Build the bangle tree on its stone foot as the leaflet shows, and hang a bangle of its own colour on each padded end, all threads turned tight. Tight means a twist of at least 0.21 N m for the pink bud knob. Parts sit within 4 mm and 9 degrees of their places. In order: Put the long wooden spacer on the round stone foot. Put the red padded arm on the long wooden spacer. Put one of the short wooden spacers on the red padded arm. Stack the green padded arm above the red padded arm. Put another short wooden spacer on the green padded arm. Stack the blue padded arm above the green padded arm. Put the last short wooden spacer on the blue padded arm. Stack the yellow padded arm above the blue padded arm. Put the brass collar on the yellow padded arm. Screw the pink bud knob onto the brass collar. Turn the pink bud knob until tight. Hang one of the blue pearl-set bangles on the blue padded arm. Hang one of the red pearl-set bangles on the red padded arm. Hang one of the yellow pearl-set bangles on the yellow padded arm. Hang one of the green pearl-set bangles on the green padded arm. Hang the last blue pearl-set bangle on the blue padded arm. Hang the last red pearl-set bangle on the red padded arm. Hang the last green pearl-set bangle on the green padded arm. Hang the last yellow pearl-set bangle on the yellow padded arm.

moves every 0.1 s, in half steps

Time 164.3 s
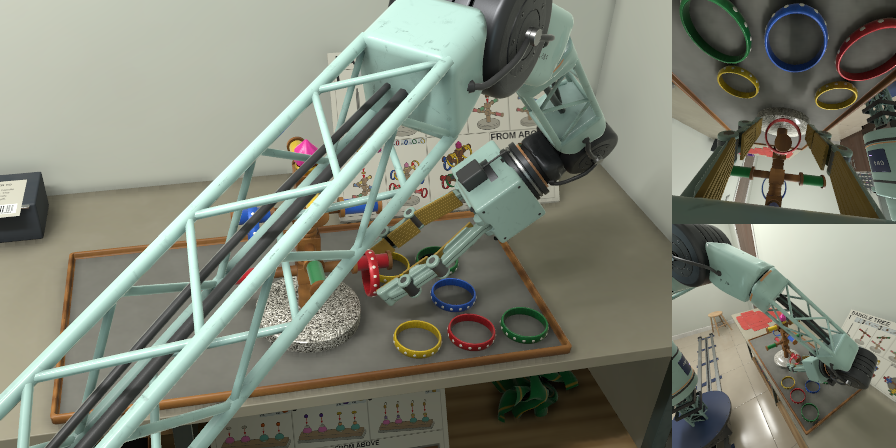C534 R523686496422561485519500402087e533564432

hold
hold
R509492501
R520484503
R533476509501498497500
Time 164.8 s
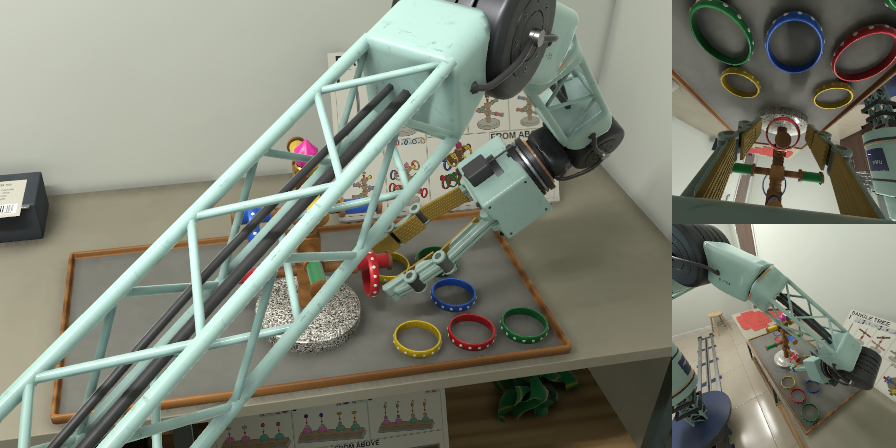C534 R526684496423561485519500402087e533564431

R538476516500496496500
R537480531503492490500
R531492548503486486496
R516502571506480481500
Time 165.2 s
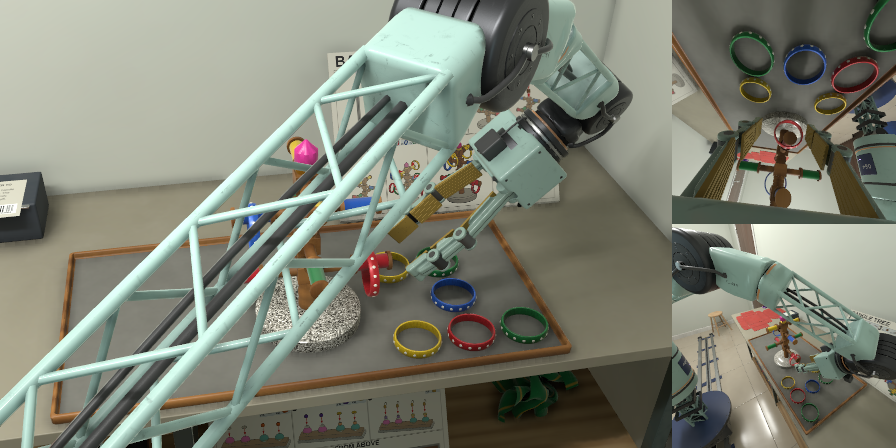C534 R533680504429568481526500404086e533568433

R504512584506474476500
R491512578507474478500
R483514564506480483500
R484512542505488490500
